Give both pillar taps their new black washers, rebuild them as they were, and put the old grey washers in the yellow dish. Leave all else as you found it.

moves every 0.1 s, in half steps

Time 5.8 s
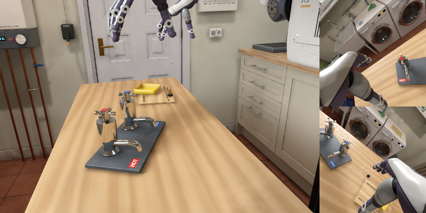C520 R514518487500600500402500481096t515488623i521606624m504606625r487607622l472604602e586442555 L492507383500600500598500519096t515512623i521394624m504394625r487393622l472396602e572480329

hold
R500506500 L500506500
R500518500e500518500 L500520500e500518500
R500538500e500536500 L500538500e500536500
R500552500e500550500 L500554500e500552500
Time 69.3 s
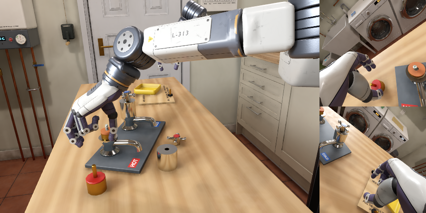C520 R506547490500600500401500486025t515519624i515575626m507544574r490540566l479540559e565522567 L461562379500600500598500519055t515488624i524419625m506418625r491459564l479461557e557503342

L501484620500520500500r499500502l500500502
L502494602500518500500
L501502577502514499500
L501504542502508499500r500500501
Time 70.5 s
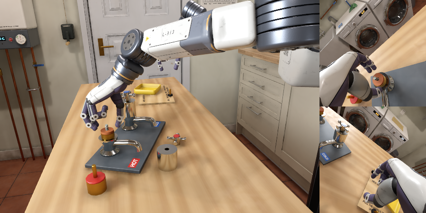C520 R506547490500600500401500486025t515519624i515575626m507544574r490540566l479540559e565522567 L462567401500600500600500506043t515483624i524425625m506424626r490459566l478461559e549502349

L500526500t500496500i500504500m500505500
Lt500496500i500504500m500505500
Lt500496500i500504500m500505500
Lt500496500i500504500m500505500
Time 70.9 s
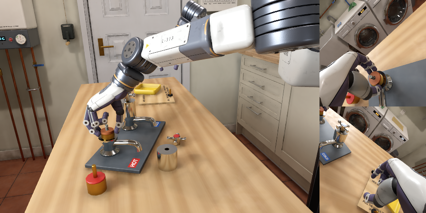C520 R506547490500600500401500486025t515519624i515575626m507544574r490540566l479540559e565522567 L462570401500600500600500506033t515478624i524430625m506430626r490459566l478461559e548502349

L500500500t500496500i500504500m500503500
Lt500501500i500504500m500500499
Lt500498499i500499500m500503499
Lt500493498i500501499m500505498r500500499l501500499
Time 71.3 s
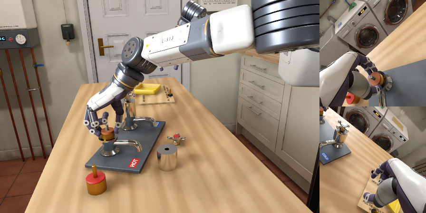C520 R506547490500600500401500486025t515519624i515575626m507544574r490540566l479540559e565522567 L462570401500600500600500506031t515478624i524432625m506431625r490459566l478461559e548502349

L500500500t500490498i499502499r500500497l501500497
Lm500505499
L500480500i499503500r500500497l501500497
L500448500r500500497l501499497
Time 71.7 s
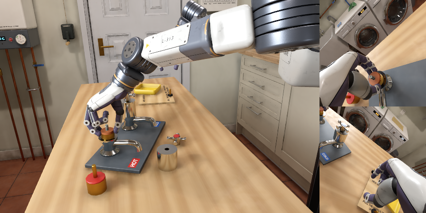C520 R506547490500600500401500486025t515519624i515575626m507544574r490540566l479540559e565522567 L462569401500600500600500506028t515475624i523432625m506432626r490460563l479461556e548502349

L509426488500502500500t501493499i500504499m500506498
L527430469500504500500i500503499m500505498r500500497l500500498
L549442442500508500500l500500498
L567450416500510500500r500499497
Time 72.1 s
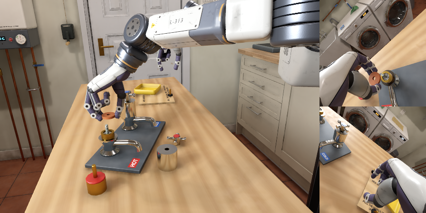C520 R506547491500600500401500486025t515519624i515575626m507544574r490540566l479540559e565522567 L466556396500600500600500503027t516475624i524433625m506433625r490460559l479461553e555500343

L581454401500512500500
L586458395500512500500t500492499r500499498l500499499
L589462395499512498500t500490498i500503500m500505499r500499498
L589464395499512498500t500489497i500504499m500506498l500499499
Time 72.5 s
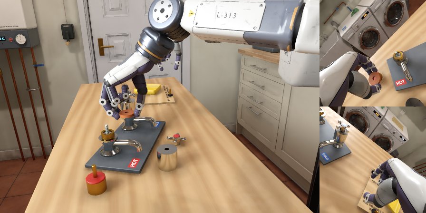C520 R506547490500600500401500486025t515519624i515575626m507544574r490540566l479540559e565522567 L482548376499600500600501496027t516475624i524433625m506433625r490458557l478460552e577508330

L589466395499514498500r500499499l500499499
L589468392499514498500t500489498i499505499m499508498l500499499e600564479
L581472401499512498500e584564489
L566478422502510499500e560552497
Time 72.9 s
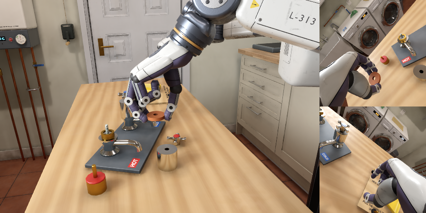C520 R506547490500600500401500486025t515519624i515575626m507544574r490540566l479540559e565522567 L499542356499600500599501487026t516475624i524434625m506433626r490458556l478458551e596520325

L544486449e537528499
L519494475t500490498i500503499m500506498r499499499
Lt499492498m500505498
hold
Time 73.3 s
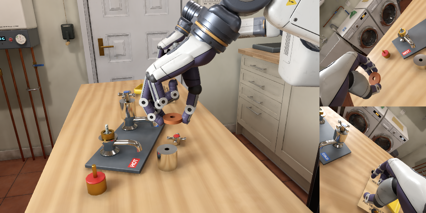C520 R506547490500600500401500486025t515519624i515575626m507544574r490540566l479540559e565522567 L504540349500600500599500485027t516475625i524434625m506433626r490457556l478458551e601524325

Lr500500501
L500500500i499502500
hold
L498500504500502500500 B500500502
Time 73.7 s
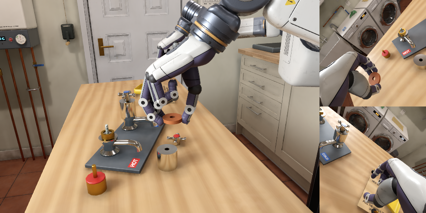C520 R506547490500600500401500486025t515519624i515575626m507544574r490540566l479540559e565522567 L504540349500600500599500485027t515475624i523433625m506433626r490457556l478458551e601524325

L495500506 B500500503
L493500508500502500500 B501499504
L490500507500502500500 B501499505
L488500511 B500498507
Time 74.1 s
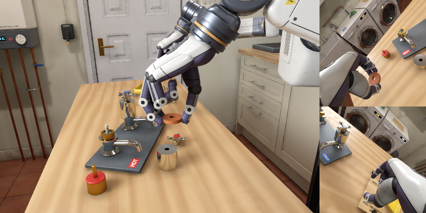C520 R505547489500600500401500485025t515519624i515575626m507544574r490540566l479540559e563522566 L504540349500600500599500484027t515475624i523433625m506433626r490457557l478458551e601523325

L485500514500504500500 B500499508
L486498515500504500500 B501499509
L482500516500506500500 B501498510
L481502517 B501497512
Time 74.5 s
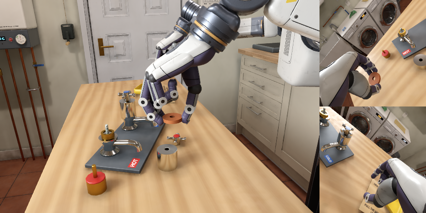C520 R505547486500600500402500483025t515519624i515575626m507544574r490540566l479540559e560522565 L504540349500600500599500484027t515475624i523433625m506433626r490457557l478458551e602521325

L481500522500506500500 B501498513
L480498523500506500500 B501498514
L475500524500508500500 B501497514
L474502525500506500500 B501497515
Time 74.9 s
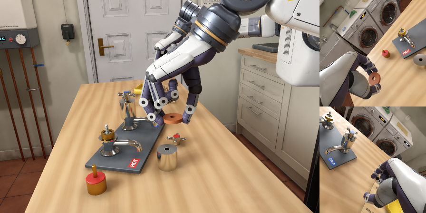C520 R504547482500600500402500479025t515519624i515575626m507544574r490540566l479540559e556522563 L505540349500600500599500484027t515475624i523433625m506433626r490457557l478458551e603518325

L472500529498508501500 B501497517
L472498529498508501500 B501497518
L470500530500508500500 B501496519
L469500531501508502500 B501496519
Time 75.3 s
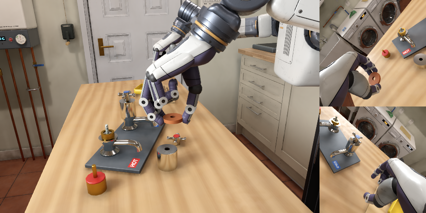C520 R502547477500600500404500474025t515519624i515575626m507544574r490540566l479540559e551522560 L505540349500600499599500484027t515475624i523433625m506433626r490457557l478458551e605514325

L467500533501508502500 B502496520
L465500534500510500500 B502496521
L462500536500510500500 B501496522
L462500536500510500500 B501496522
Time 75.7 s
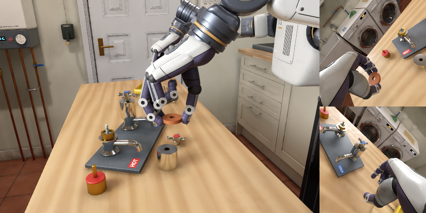C520 R501547470500600500405500468025t515519624i515575626m507544574r490540566l479540559e545522556 L504540349500600500599500484027t515475624i523433625m506433626r490457557l478458551e606509325

L462500536500510500500 B501496523
L461500537500510500500 B501495524
L460500540500510500500 B501495524
L459500539500510500500e456470511 B501495524
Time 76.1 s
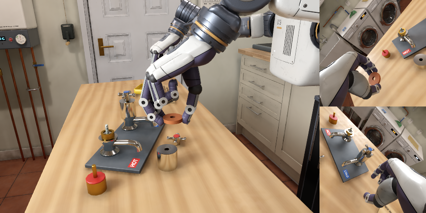C520 R501547463500600500408500461025t515519624i515575626m507544574r490540566l479540559e538522552 L505540349500600500599500485027t515475624i523433625m506433626r490457557l478458551e607505327

L457500540500510500500 B501495525
L457498540501512502500 B501495525
L459500541501512502500 B500495525
L456500541500510500500 B500495525
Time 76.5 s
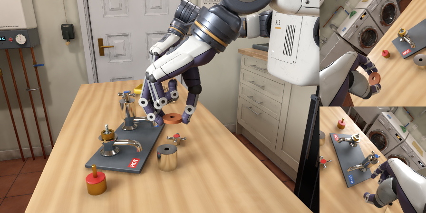C520 R501547455500600500411500455025t515519624i515575626m507544574r490540566l479540559e532522546 L505540349500600500599500484027t515475624i523433625m506433626r490457557l478458551e609500329

L456500541500510500500 B501495526
L454500542500512500500 B501495526
L454500542500512500500 B500494526
L456498541500512500500 B500494525
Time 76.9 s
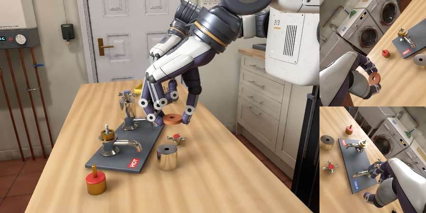C520 R502547447500600500415500448025t515519624i515575626m507544574r490540566l479540559e526522540 L505540349500600500599500485027t515475624i523433625m506433626r490457557l478458551e609497331

L457498543500510500500 B500495525
L454500542500510500500 B500495525
L455502539500512500500e451484518 B500495525
L453502538500512500500 B500495525
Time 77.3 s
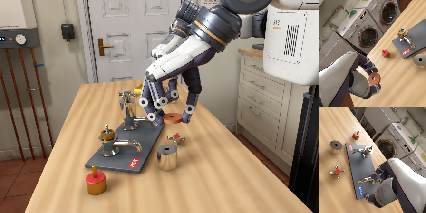C520 R504547439500600500419500442025t515519624i515575626m507544574r490540566l479540559e520522534 L505540349500600500599500485027t515475624i523433625m506433626r490457557l478458551e609495335

L456498538500510503500 B500495525
L457500540500510503500 B499495524
L458500537500510500500 B499495523
L458500537500510500500 B500495523
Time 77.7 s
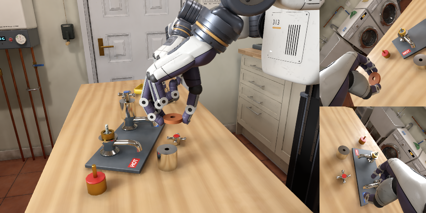C520 R507547432500600500423500436025t515519624i515575626m507544574r490540566l479540559e516522528 L505540349500600500599500485027t515475624i523433625m506433626r490457557l478458551e610493338

L457500535500510500500 B500496523
L458502534500510500500 B499496522
L463500533500510500500e459492519 B499496521
L465500534500508500500 B499496520
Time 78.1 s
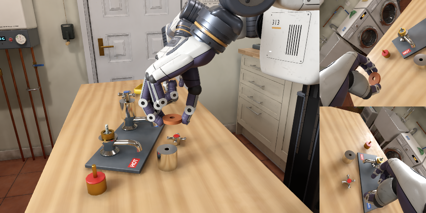C520 R509547425500600500427500431025t515519624i515575626m507544574r490540566l479540559e513522522 L505540349500600500599500484027t515475624i523433625m506433626r490457557l478458551e610493341

L464498532500508500500 B499496520
L463500531500508500500i500504499 B499496519
L465500527500508500500 B500496518
L468500527500508500500 B500497517
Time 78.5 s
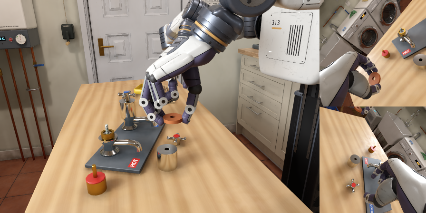C520 R512547420500600500431500427025t515519624i515575626m507544574r490540566l479540559e510522516 L505540349500600500599500485027t515475624i524434625m506433626r490457557l478458551e610493345

L469500526500508500500 B499497516
L473500523500506500500 B499497515
L474498522500506500500 B499497514
L476500521500506500500 B499498512
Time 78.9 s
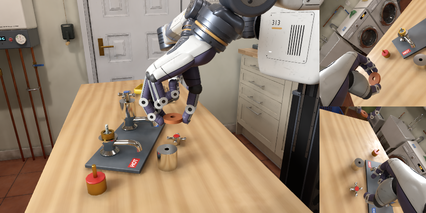C520 R515547416500600500435500424025t515519624i515575626m507544574r490540566l479540559e508522512 L505540349500600500599500485027t515475624i524434625m506433626r490457557l478458551e610493347

L477502520 B499498511
L479502516500504500500 B500498511
L481500515500504500500 B500498510
L484500512500504500500e484494509 B499499508
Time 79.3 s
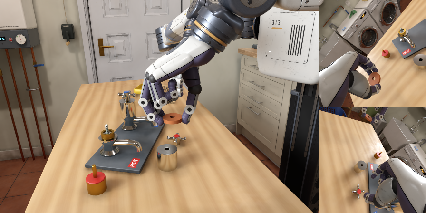C520 R517547413500600500437500422025t515519624i515575626m507544574r490540566l479540559e507522509 L504540349500600500599500485027t515475624i524434625m506433626r490457557l478458551e609494349

L487500512 B499499507
L492496509498502501500 B500499506
L490498507 B500499504
L491502504500502500500 B500499503
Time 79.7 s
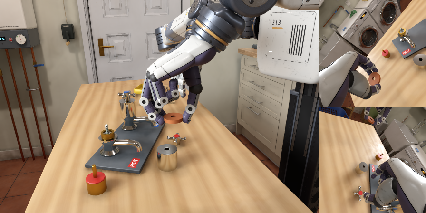C520 R518547411500600500439500421025t515519624i515575626m507544574r490540566l479540559e506522507 L505540349500600499599500485027t515475624i524434625m506433626r490457557l478458551e609493351

L495502504
hold
L501498502
hold
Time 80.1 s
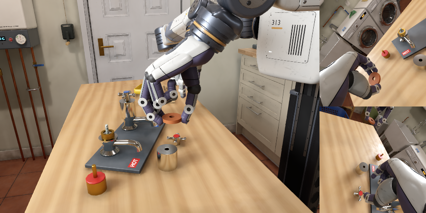C520 R518547411500600500439500421025t515519624i515575626m507544574r490540566l479540559e506522507 L504540349500600500599500485027t515475624i524434625m506433626r490457557l478458551e609493351

hold
hold
R468508494500502500500t500505500i500494499
R432516486500506500500
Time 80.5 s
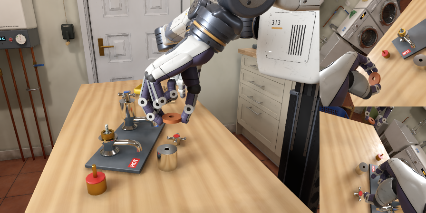C520 R516548411500600500439500421024t515520624i515573626m507544574r490540566l479540559e506522507 L504540349500600500599500485027t515475624i524434625m506433626r490457557l478458551e609493351

R393526481500508500500i500495500
R373532476500510500500t500499500i500500501
R361534475500512500500t500505499i500495499m500500499r500500499l500500499
R359534474498512501500t500502500i500499500m499500500r500500501l500499500e505502476
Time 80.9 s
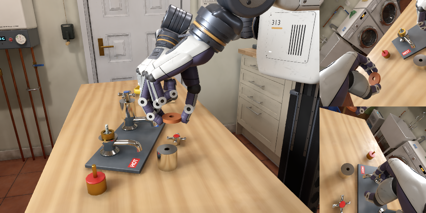C520 R494553407501600500434501425018t515524624i515569625m507544574r490540566l479540559e507524506 L504540349500600500599500485027t515475624i524434625m506433626r490457557l478458551e609493351

R359532474498510501500t501505500i501493499r500500499e506496465
R364532473498510501500t500498500i500501500m500500501r500500501e511496454
R382528477498510501500t500499500e512496450
R408522482500508503500 Lt501492499i499503499m501505499
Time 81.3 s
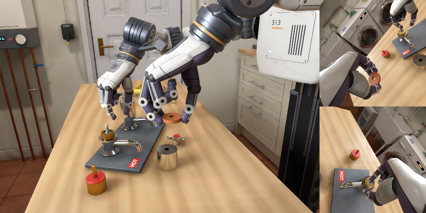C520 R468560402502600500429501430015t515525624i516567625m506544574r490540566l479539560e508524498 L504540349500600500599500485027t515475624i524434625m506433626r490457557l478458551e609493351

R447510490
hold
R499498498
hold
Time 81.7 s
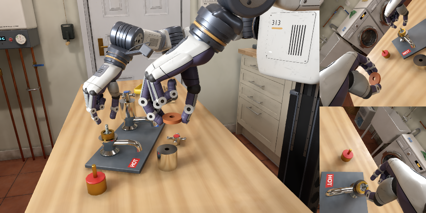C520 R462561401500600500428500431016t515525624i515568625m506544574r490540566l479539560e510523494 L504540349500600500599500485027t515476625i523434625m507433626r490457557l478458551e609493351

hold
R502508499t500504500i500497500
R502516499
R502526499i500497500
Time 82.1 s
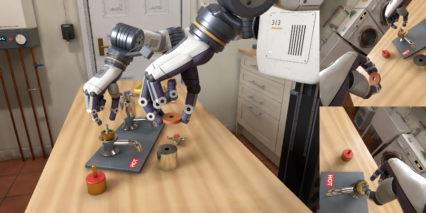C520 R462562401500600500428500431012t515528624i515566625m506544574r490540566l479539560e510524494 L504540349500600500599500485027t515476625i523434625m507433626r490457557l478458551e609493351

R499528498t500503500i500497500
R499524498t500503500i500497500
R500516500i500497500
R501510502t500503500i500496500
